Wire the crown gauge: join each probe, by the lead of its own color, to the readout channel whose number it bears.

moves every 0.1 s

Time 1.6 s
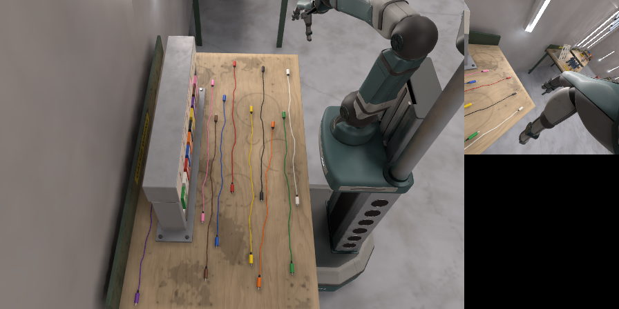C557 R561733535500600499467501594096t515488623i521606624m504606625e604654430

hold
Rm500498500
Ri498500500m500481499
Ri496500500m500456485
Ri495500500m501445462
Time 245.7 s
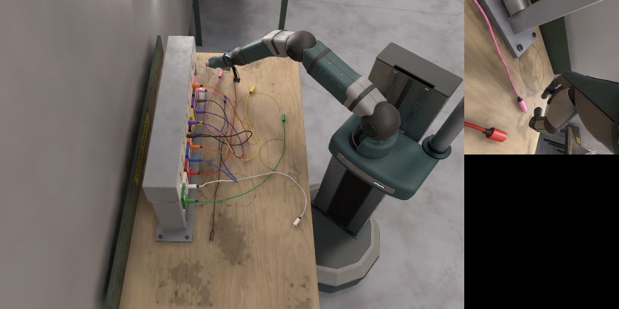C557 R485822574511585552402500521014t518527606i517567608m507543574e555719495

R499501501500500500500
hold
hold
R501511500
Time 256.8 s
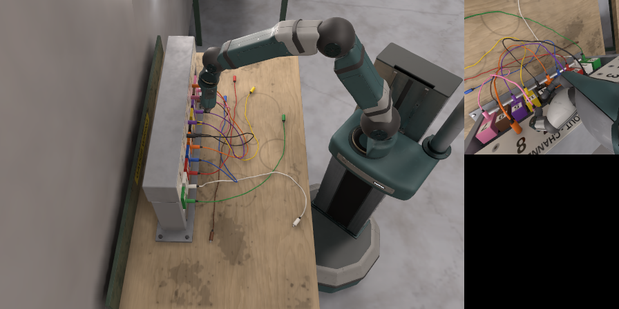C557 R475763482465569564503569428013t517527606i517567608m506544574e564669447

R534492515498517506500
R530498521498518506500
R527502525498519506500
R525503527498519506500
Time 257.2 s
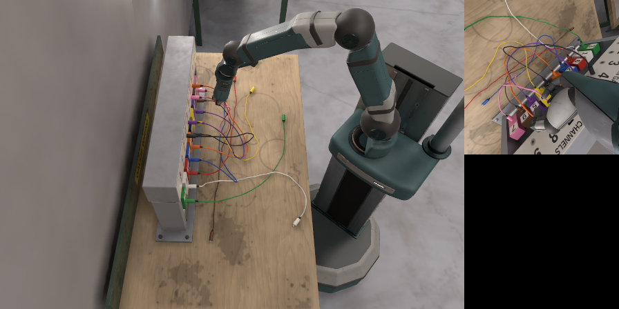C557 R488762491477568569477566428015t517526606i517568608m506544574e574663448

R524504528498518506500
R522506528498518506500
R521507528498518506500
R521508529498518506500
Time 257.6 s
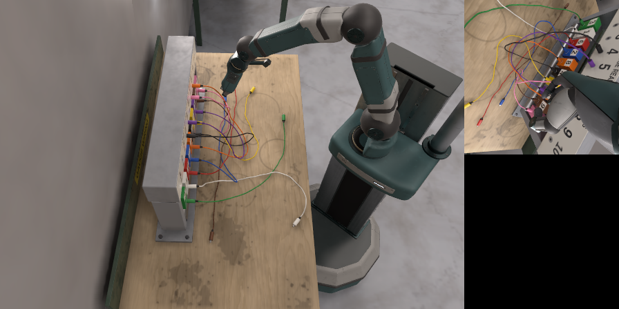C557 R497764501488569572456561434015t517526606i517568608m506544574e579661450

R521509529498518506500
R520510529498518506500
R519512529498518507500
R518513530498518507500
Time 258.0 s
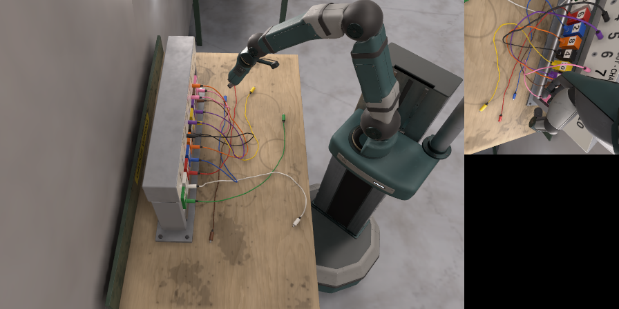C557 R506770514502571571432553449015t517526606i517568608m506544574e580661454

R517514530499517507500
R516515530499517508500
R516518529498518508500
R515520529498517508500
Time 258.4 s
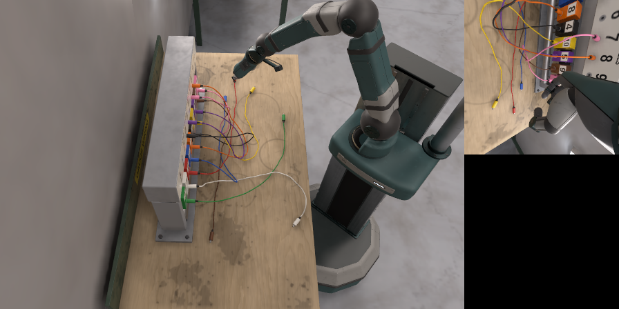C557 R513777526512573567416543468015t517526606i517568608m506544574e579664460

R514524529499517508500
R512526528499517509500
R511530526499517510500
R509533525499516510500
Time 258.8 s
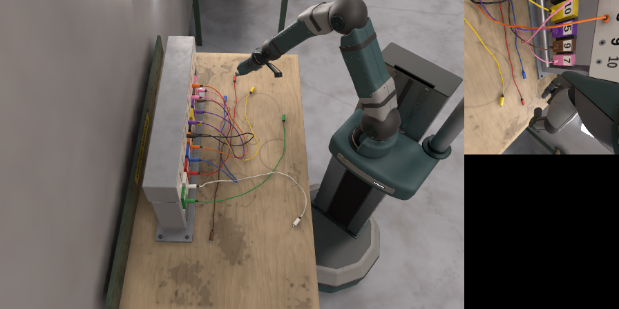C557 R518787536518576562406532487015t517526606i517568608m506544574e576669469

R507536523499516510500
R505539521498515511500
R504542519498515512500
R503543517499514512500
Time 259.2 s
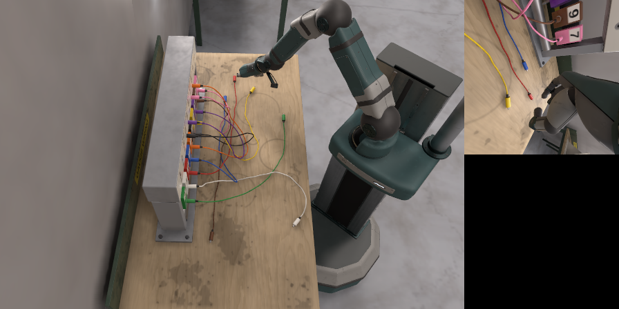C557 R520806546519582555402515512015t517526606i517568608m506544574e570680481

R502539514499512511500
R502534511499510510500
R501526507499508508500
R501518504499505505500
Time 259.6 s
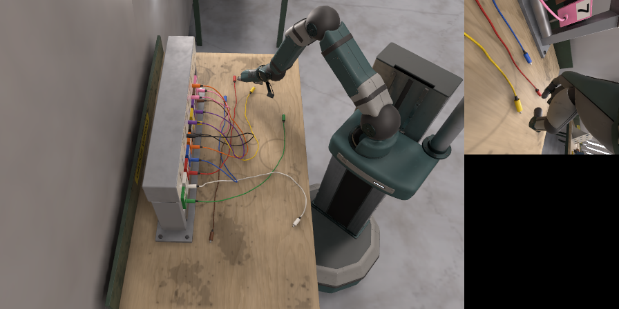C557 R521819550516585551403503525015t517526606i517568608m506544574e566692489

R500511503500503503500
R500508502500502502500
hold
R500501500
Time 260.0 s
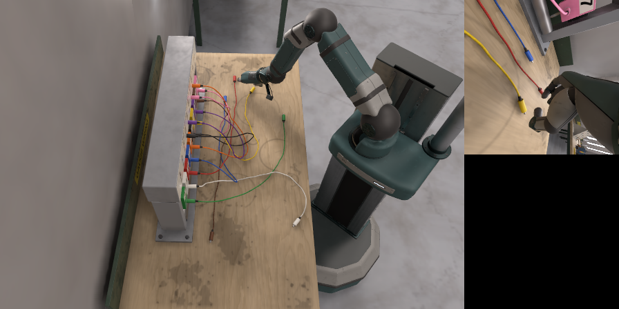C557 R521822551515585550404501528015t517526606i517568608m506544574e565695491

hold
hold
R501511500500501501500
R501522500
R501525500
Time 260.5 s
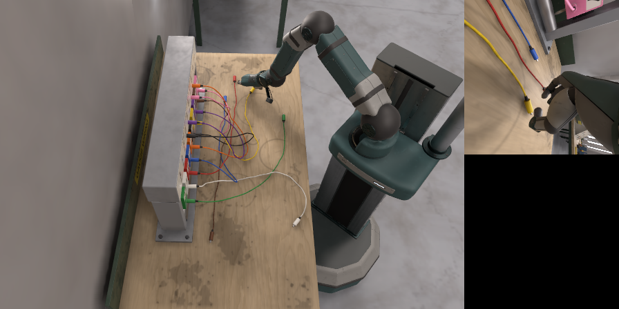C557 R521828551515586550404500529015t517526606i517568608m506544574e564699493

R501522500t500505500i500495500
R500517499
R500512499i500495500
R500507500i501495500
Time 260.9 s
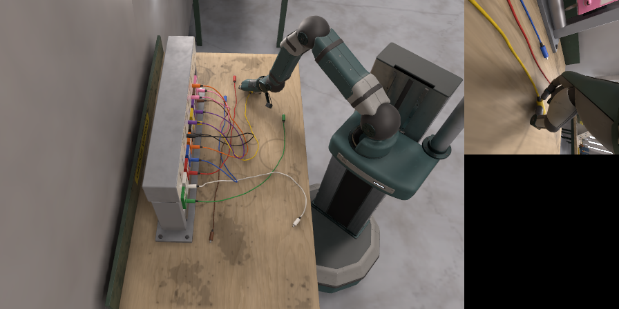C557 R521834551515586550404500529009t517530606i518564608m506544574e562705495

R500503500t500501500i501495500
Rt500501500i500495500
R500503499t500503500i500495500
Rt500503500i500495500
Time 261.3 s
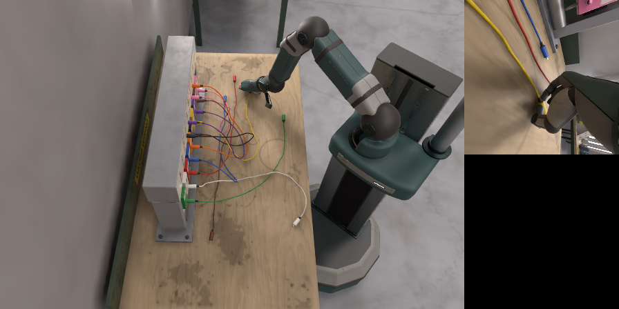C557 R521835551514585550404499529005t517532606i518559608m506544574e562706495

Rt500499500i500499500
Rt501501499i501498499m500500499
Rt501504498i501496498m500500497
R502503499t501506497i501494497
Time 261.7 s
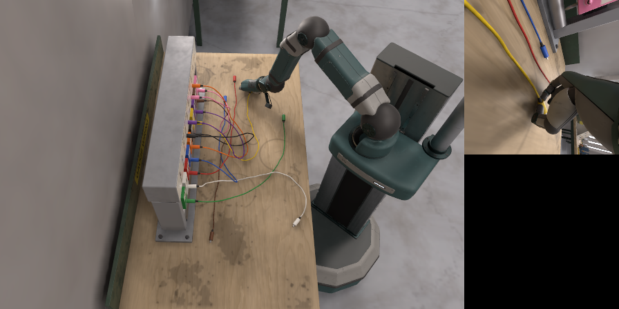C557 R521835551514585550404499529003t517533606i519559607m506544573e562706495

Rm500500497
Rt501505498i501494498m500500497
Rt501507497i501493497m500500497
R501499500t502510496i502490496m500500497
R501495500t502510495i502489495m500500497
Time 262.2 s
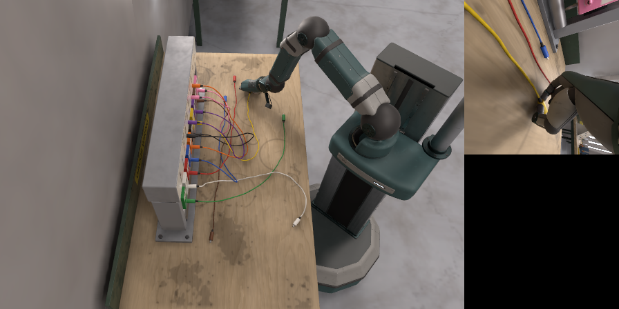C557 R521835551514585550404499529002t517534606i518558607m506544568e562705495

R501489500500499499500t502511495m500500497
R501484500500498498500t501508496i501492496m500500497
R501480499502496496500t500505498i501495498m500500497
R501477499503493493500m500501498
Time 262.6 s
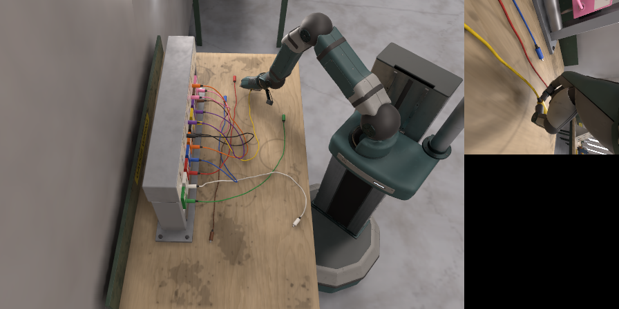C557 R522829551516584551403502526002t518534606i518558608m506544564e563700493

R501472498504489490500
R502468497505487488500
R501465496505487488500
R501465495505486489500
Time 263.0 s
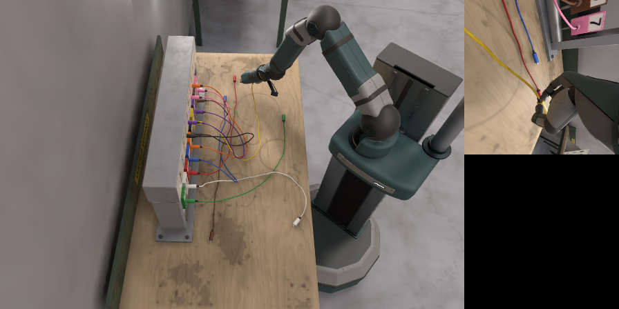C557 R522815550518578560402516509003t518534607i519558608m506545563e567689488

R500466494505486489500t501506497
R499467493505486489500t501505497
R497468492505485489500
R496470490504485489500
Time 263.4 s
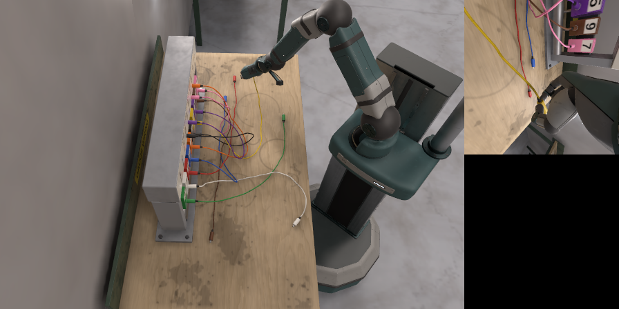C557 R521801547516570570406532490003t518534606i519558608m506545563e571679480

R495471489504485490500
R494473488504485490500
R493475486504485491500
R491477486505484491500
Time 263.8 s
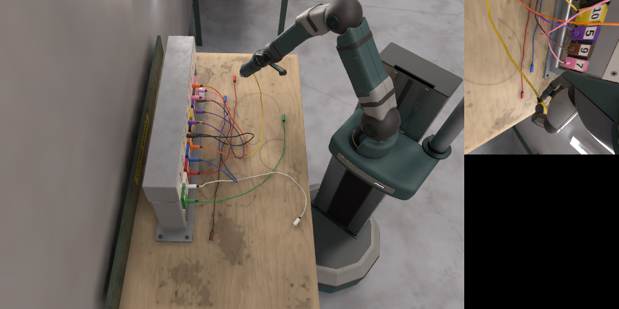C557 R519790543511564576414545474003t518534606i519558608m506545563e574671472

R489479485505484491500
R488480485504484491500
R487482484504484492500
R485484485504484492500
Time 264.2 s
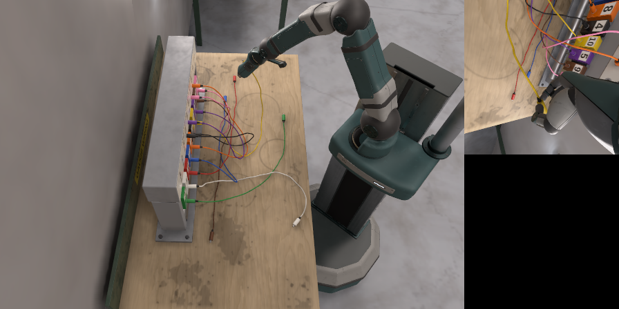C557 R513780536498557582431558457003t518534606i519558608m506545563e577667466

R483486485504484492500
R481487487505483493500
R480489488505483493500
R478490489504484493500
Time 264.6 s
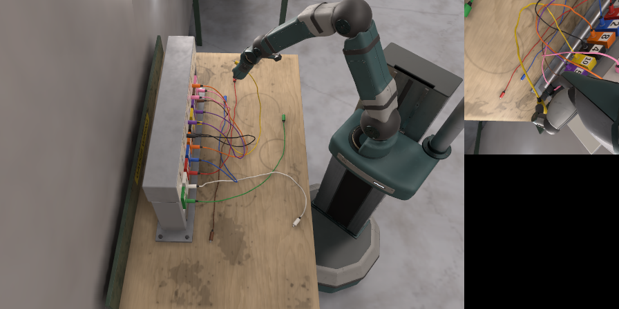C557 R505775531483553583450568447003t518534606i519558608m506545563e576666462

R476491490504484493500
R475493491504483493500
R473494493505483493500t500507497i501493497
R471494496505483493500t500508496i501492496
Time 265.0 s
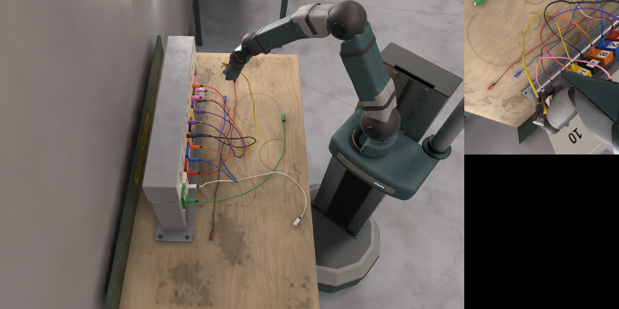C557 R494771527469550581472576442003t518534606i519558608m506545563e573667461

R470495498505483493500t501509495i502491495
R470497500505484494500t501510495i502490495
R473498501504487495500t501511494i502489494
R478498501503490496500
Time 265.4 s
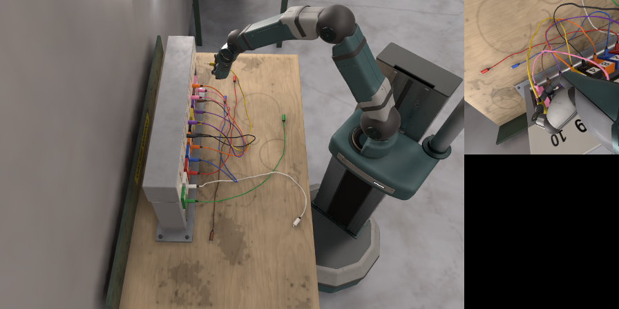C557 R481770527455549575493582443003t518534606i519557608m506545563e566672463

R482499501502494498500t501510495i501491495
R486500500t501506497i501494497m500500499
R492500500t501505498i501495498
R497500500500500500500
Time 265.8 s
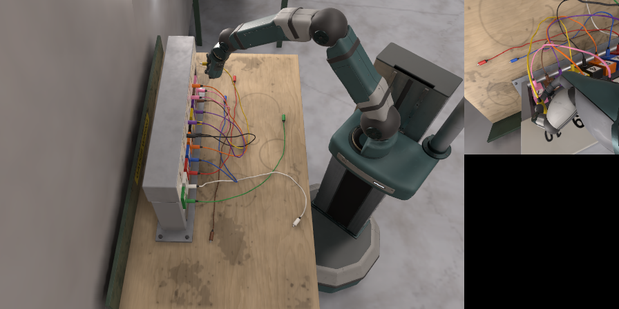C557 R475769527452548573497582444003t518534606i519558608m506545562e563674464

Ri500495497
hold
hold
hold
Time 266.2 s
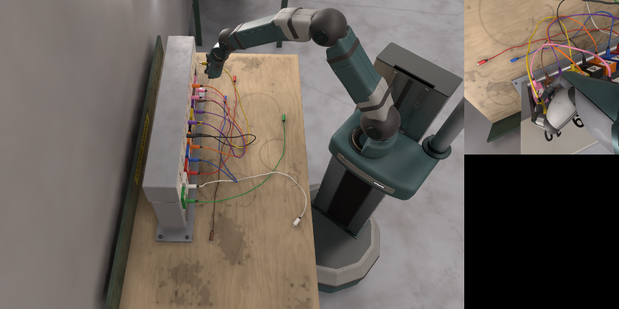C557 R475769527452548573497582444003t518533607i518558608m506545562e563675464

hold
hold
R494500501496500494500
R489501501493500489500
R488502501494500492500
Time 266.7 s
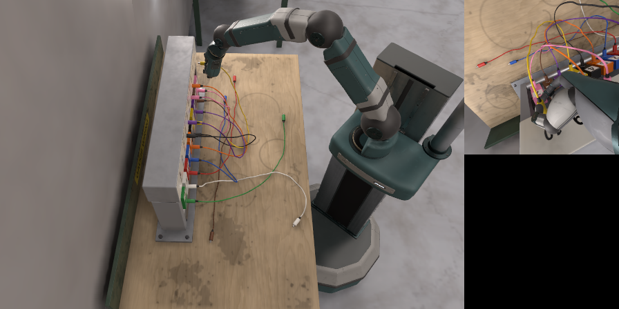C557 R473770527456556570504579439003t518533607i518558608m506545562e560678465

R492501501
R496499500
R497499500500500500500
R496500500
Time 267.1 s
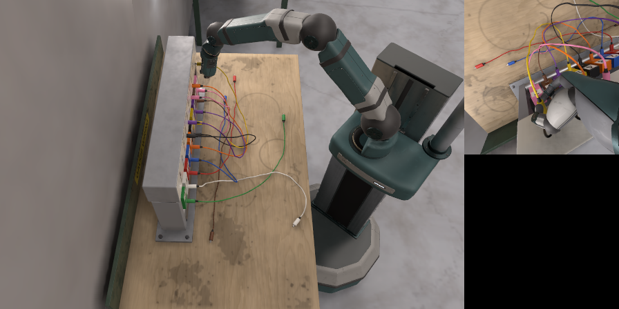C557 R470770527458558569506578438003t518533607i518557608m506545562e557681466

R496500501
Rt500506497
Rt499507496i501494497m500500501
Rt500508496i502493496
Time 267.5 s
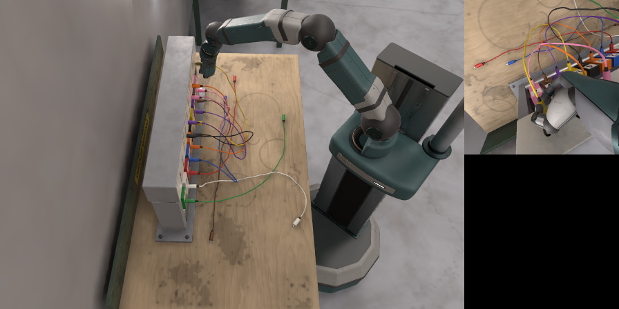C557 R470770527458558569506578438003t518534606i518558607m506545562e557681466

Rt500509496i502491496
Rt500510495i502490495
Rt500511494
Ri501490494
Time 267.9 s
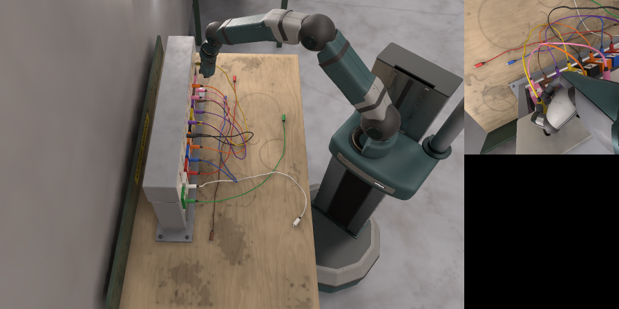C557 R470770527458558569505578438003t519534606i520557608m506545563e557681466

hold
hold
hold
R496498501499501499500t501514493i503487493
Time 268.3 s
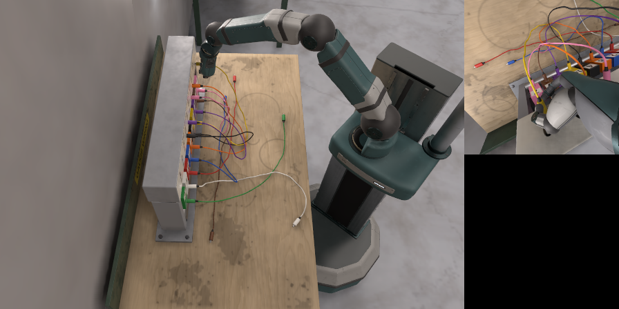C557 R470770527458558569506578438003t518534606i518557608m506545563e557681466

R494497501498502499500t501521487i504481487
R492497501t502523485i505479485
R491498502t502523485i505478484
R491497502
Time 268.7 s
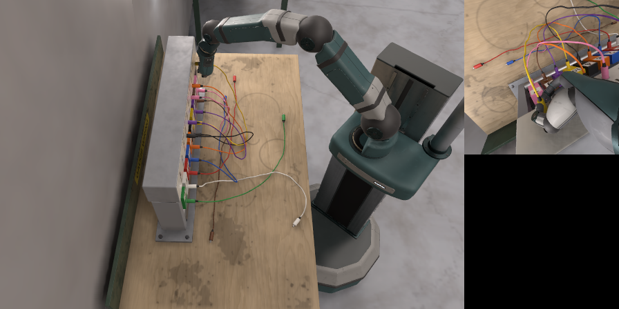C557 R468770528460560569506577436001t519535606i519558608m506545563e555683467

R493497501
R493497501
R492498502
R492498501
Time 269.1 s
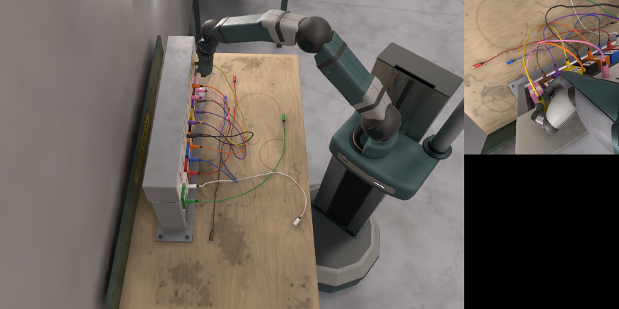C557 R468770528460560569506577436001t520536605i519558608m506545563e555684467

R492498500
R492497500
R492496501
hold
hold
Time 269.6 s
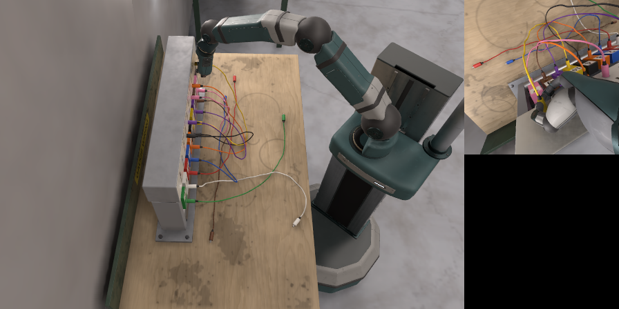C557 R467770528460560569506577436000t520536605i519558608m506545563e554684467

R497498501
R502500500500500500500
R502500500
hold
hold
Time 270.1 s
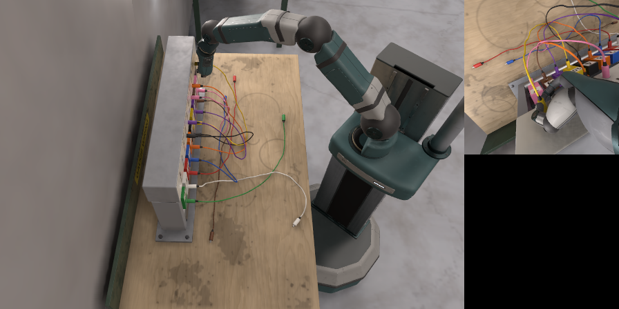C557 R468770528460560569506577436000t519536605i519558608m506545563e555683467

R500500499500500500500t500512494i502487493
R499500499t501500500i500499500
Rt500498500i499502500
Rt500496501i499504500
R500500500t499492500i499508499m500499503
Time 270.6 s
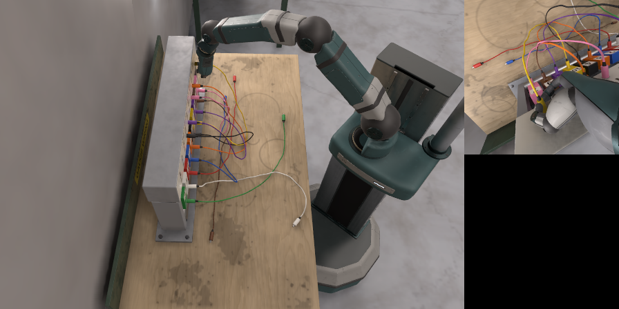C557 R468770528460560569506577436004t520533606i518560608m506545563e555683467

R501499499t498491500i499508499m500499506
R503497497t498496500i499505499m500500506
R505495494500499500500i500501500m500500506
R508491490m500500505
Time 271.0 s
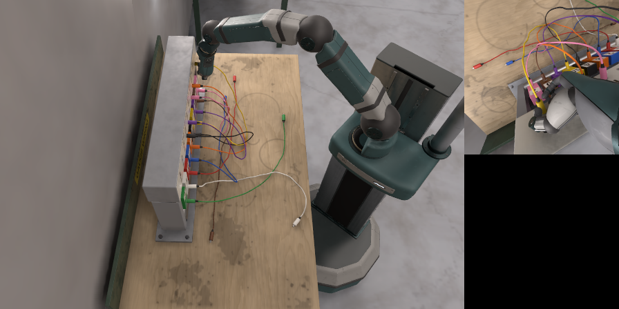C557 R469769526459560569506577436015t518526606i517567607m506544570e556682466

R511487487500500501500m500499504
R519482486500505505500
R526479486500511508500
R531480490499513509500m500500501
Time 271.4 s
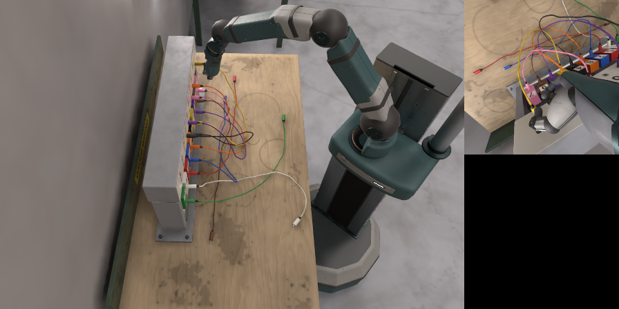C557 R476762521461557572496577437013t518527606i518567608m506543574e565672461

R533484494499514508500
R534489494498514508500
R534493492498513508500
R530495491499511508500
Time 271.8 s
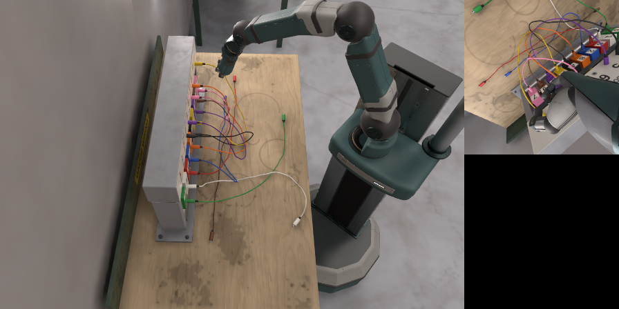C557 R491757518468554578474574438013t518527606i518567608m506543574e578663455

R523497492499508506500
R513499495499505503500
hold
hold
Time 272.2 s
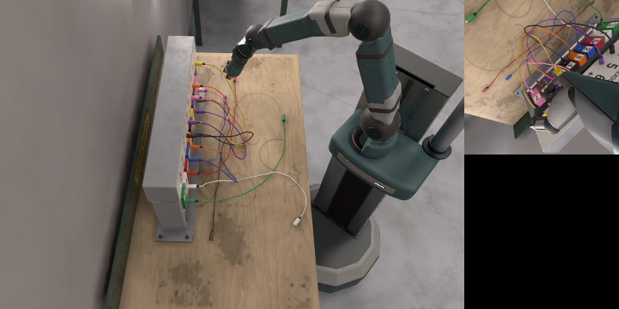C557 R497756516471553580465571440013t518527606i518567608m506543574e583660452

R500500501500500500500
R500500500
hold
B500500501
B500500507
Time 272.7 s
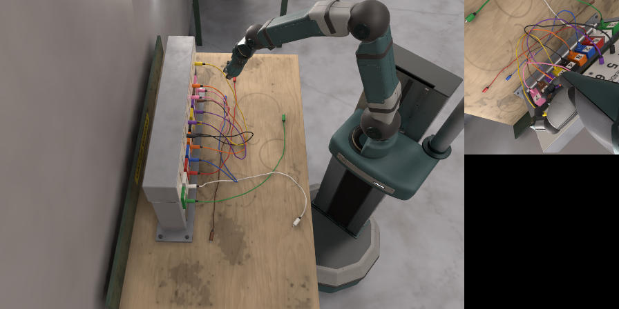C557 R497756516471553580465571440013t518527606i518567608m506543574e583660452

B500500519
B500500534
R500500499 B500500547
B500500558
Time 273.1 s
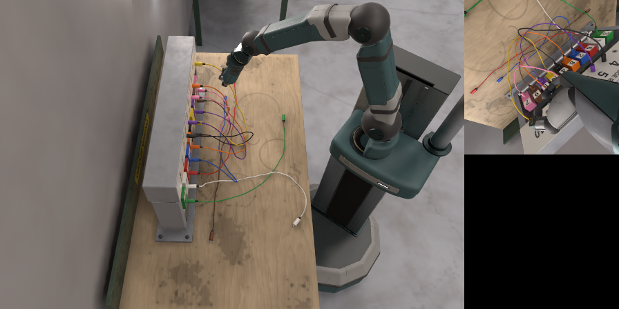C557 R491756504465553577470571437013t518527606i518567608m506543574e583660448

R500500499 B500500566
B500500572
B500500576
B500500578
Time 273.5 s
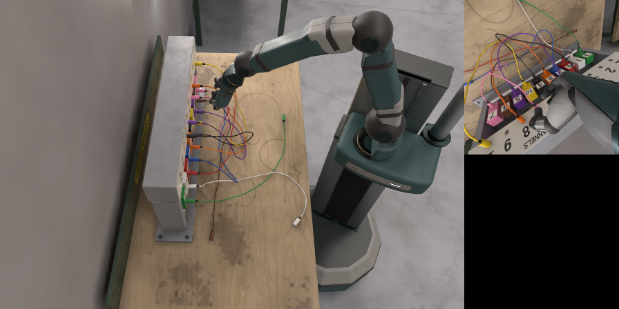C557 R482756476449553568484571432013t518527606i518567608m506543574e583660440

B500500575
B500500571
B500500563
B500500554
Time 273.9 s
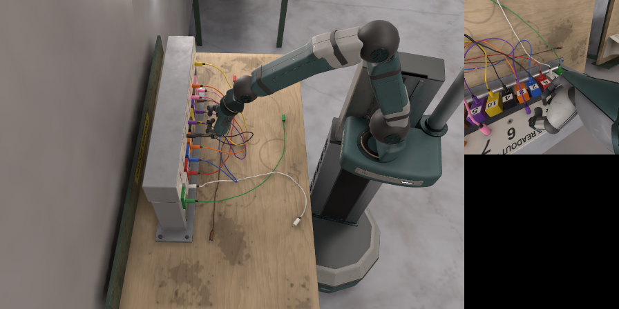C557 R479756446436553556499571430013t518527606i518567608m506543574e585660432

B500500542
B500500529
R499500500 B500500515
R499500501 B496500504
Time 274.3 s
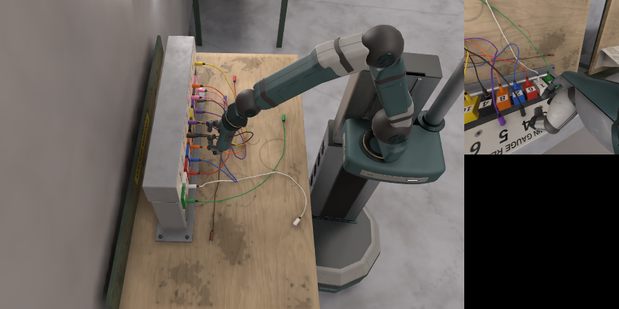C557 R479756433431553549505571430013t518527606i518567608m506543574e586660429

B488500499
B477500499
R501499502 B465500500
B455500500
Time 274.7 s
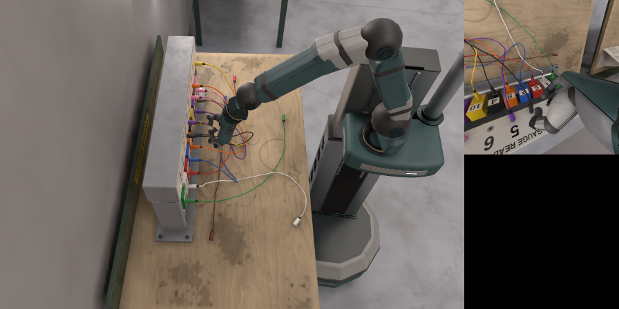C557 R480756442432553550505572430013t518527606i518567608m506543574e587660438

B446500500
B440500500
B435500500
B433500500
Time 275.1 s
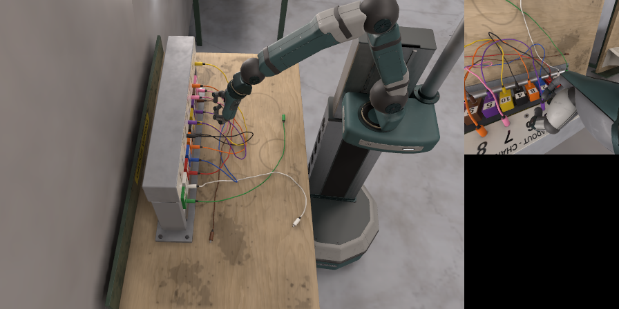C557 R484756467432553550505572430013t518527606i518567608m506543574e591660462

B432500500
B435500500
B439500500
B445500500
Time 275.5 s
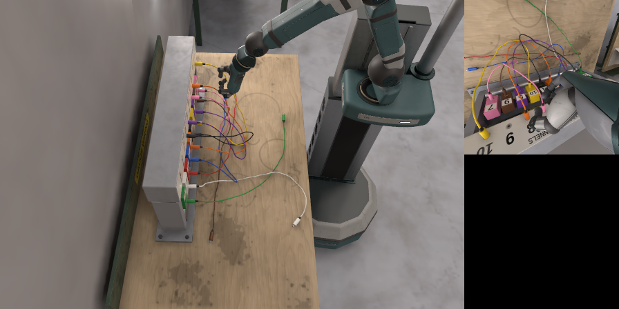C557 R487756494431553550505571430013t518527606i518567608m506543574e595660490

B453500500
B462500500
B473500500
B485500500
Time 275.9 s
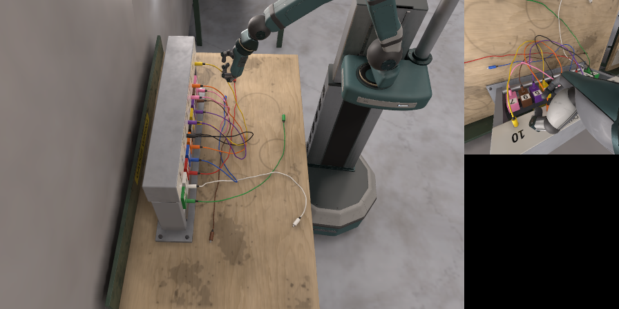C557 R490756511431553550505571430013t518527606i518567608m506543574e597660506

hold
hold
hold
hold
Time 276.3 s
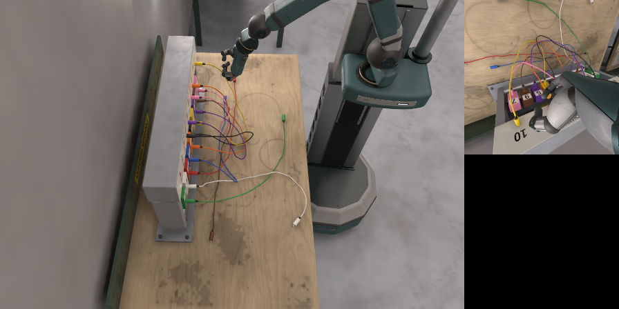C557 R490756512431553550505572430013t518527606i518567608m506543574e597660507

hold
hold
hold
hold
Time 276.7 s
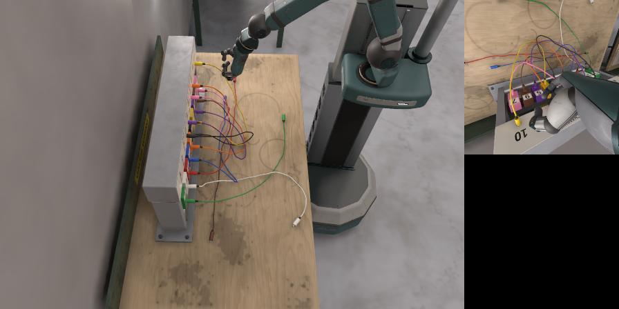C557 R490756512432553550505572430013t518527606i518567608m506543574e597660507

R503503506498504501500t500498500i500501500
R506506513497508502500
R510509520495512502500
R513512525494515503500
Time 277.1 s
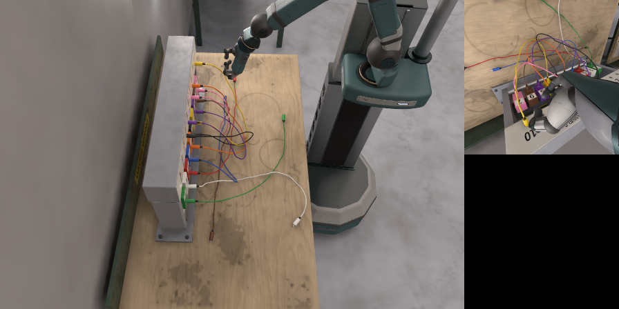C557 R492758517436554554496568427015t518525606i518568608m506543574e598659509

R513514528493516504500
R512515529493516504500
R512515529493516504500
R511516528493516504500
